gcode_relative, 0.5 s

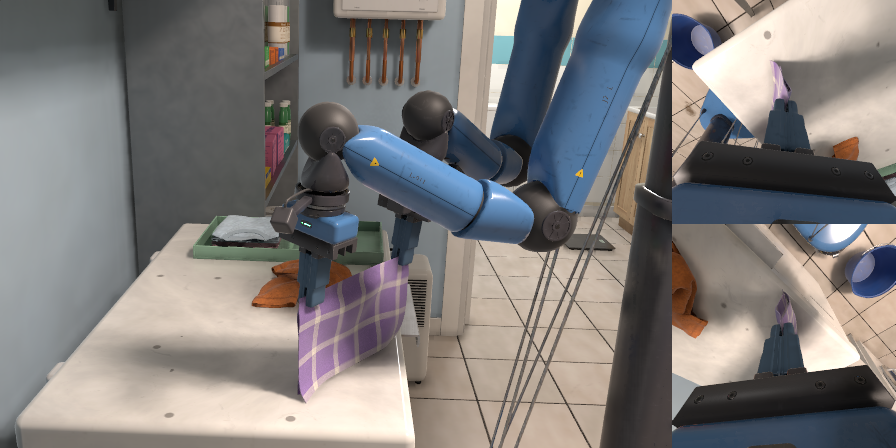R 357 124 146, 12 -1 -99, -79 60 -10, 3. L 487 297 146, 8 -6 -99, 79 -60 10, 3. Base. Camera 424 1150 502, 4 -96 -29, -100 -5 2

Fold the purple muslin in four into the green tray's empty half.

T1 G91 G1 X26.7 Y-18.0 Z-18.9 A0.4 B1.7 C-0.3 S0.0
T2 G91 G1 X27.7 Y-20.4 Z-19.4 A1.5 B1.7 C-0.3 S4.1
